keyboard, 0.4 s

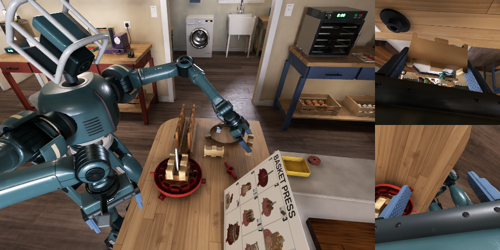R -196 500 261, 1 100 0, -83 1 -55, 106. L 275 604 651, 61 77 -21, 34 -1 94, 95. Base. Camera 1504, -1 61 80, 100 2 0

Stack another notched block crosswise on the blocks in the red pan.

L> a85 r35 s69 e24 x13
